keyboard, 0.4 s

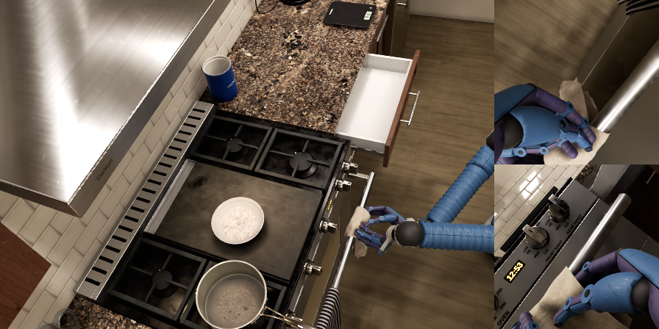R 181 1568 858, -93 -20 -30, -31 0 95, 15, tips 15 26 144, 23 55 141, 6 57 142, -10 58 138. L 144 1531 799, -75 29 59, -27 -96 11, 0, tips 13 -41 143, 23 -44 142, 6 -48 142, -10 -42 138. Camera 2310, -14 79 60, 99 17 0

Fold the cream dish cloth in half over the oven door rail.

R> z7 index 1 3 0 L> a3 s9
